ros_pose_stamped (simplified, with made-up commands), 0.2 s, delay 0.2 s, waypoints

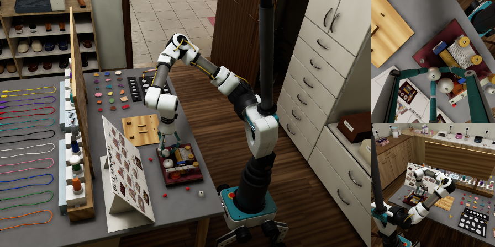R 507 -59 76, 3 0 -100, -34 94 -1, 35, tips 0 -22 199, 21 13 199, -22 13 199. Base. Camera 758 982 1228, -23 -71 -67, -96 26 6
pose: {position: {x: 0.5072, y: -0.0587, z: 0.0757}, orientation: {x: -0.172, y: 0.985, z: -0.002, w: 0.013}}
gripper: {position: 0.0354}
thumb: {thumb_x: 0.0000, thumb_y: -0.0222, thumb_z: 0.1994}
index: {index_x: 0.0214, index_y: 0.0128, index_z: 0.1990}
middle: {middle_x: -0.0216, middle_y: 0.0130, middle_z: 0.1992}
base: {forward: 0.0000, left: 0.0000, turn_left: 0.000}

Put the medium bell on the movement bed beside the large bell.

pose: {position: {x: 0.5072, y: -0.0587, z: 0.0637}, orientation: {x: -0.172, y: 0.985, z: -0.002, w: 0.012}}
gripper: {position: 0.0208}
thumb: {thumb_x: 0.0000, thumb_y: -0.0150, thumb_z: 0.1978}
index: {index_x: 0.0132, index_y: 0.0081, index_z: 0.1964}
middle: {middle_x: -0.0133, middle_y: 0.0074, middle_z: 0.1967}
base: {forward: 0.0000, left: -0.0002, turn_left: 0.000}
